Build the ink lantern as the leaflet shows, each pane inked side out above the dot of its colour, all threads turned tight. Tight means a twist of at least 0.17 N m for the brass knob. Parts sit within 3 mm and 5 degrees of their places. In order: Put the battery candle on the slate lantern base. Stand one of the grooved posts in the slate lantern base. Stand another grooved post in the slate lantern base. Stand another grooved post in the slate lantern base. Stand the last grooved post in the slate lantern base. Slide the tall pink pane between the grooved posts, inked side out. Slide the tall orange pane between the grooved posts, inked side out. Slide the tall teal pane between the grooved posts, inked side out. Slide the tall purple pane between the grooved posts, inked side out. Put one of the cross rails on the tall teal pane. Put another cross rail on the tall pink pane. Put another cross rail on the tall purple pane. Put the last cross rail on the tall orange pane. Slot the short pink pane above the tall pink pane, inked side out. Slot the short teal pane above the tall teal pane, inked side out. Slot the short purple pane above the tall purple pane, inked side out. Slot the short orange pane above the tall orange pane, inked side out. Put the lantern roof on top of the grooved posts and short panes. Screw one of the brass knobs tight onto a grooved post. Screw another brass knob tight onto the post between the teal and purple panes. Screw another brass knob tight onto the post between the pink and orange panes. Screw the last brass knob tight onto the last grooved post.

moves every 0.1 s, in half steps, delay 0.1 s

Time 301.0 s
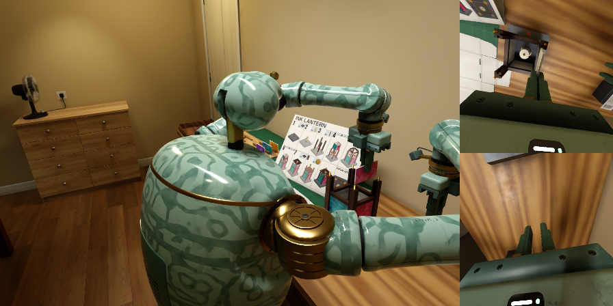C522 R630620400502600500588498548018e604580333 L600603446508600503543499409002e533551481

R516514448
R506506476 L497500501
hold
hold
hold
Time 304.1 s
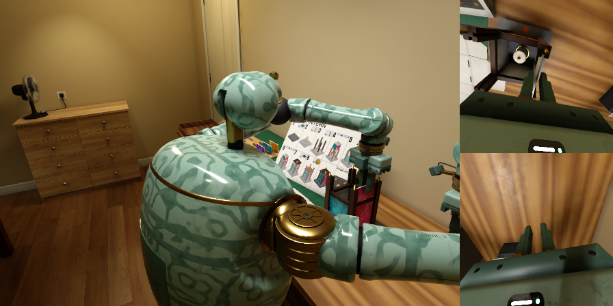C522 R633622393502600499588499548018e603582328 L601619447502600500542499409015e537561482

L498498499
L498488499500504500503
L499470502500514500500
L502460505500530500500
L503464508500548500500
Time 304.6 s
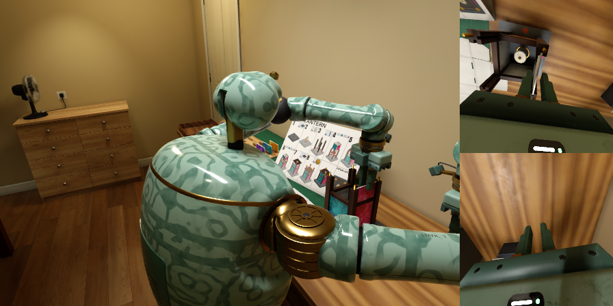C522 R633622393502600499588498548018e603582328 L601613448502600500528499404018e536560482

L502472510500564500500
L504476511500572500500
L506478511500576500500
L506480511500576500500
L504480511503576499500
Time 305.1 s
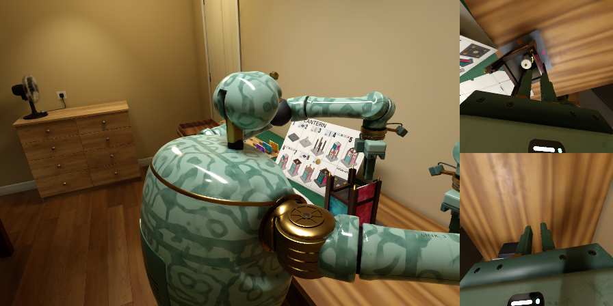C522 R633622393502600499588499548018e603582328 L603608450501600499468500405018e537563482

L504478511503578499500
L504480511500574500500
L504482511500570500500
L502484510501556498500
L502490505503538499500
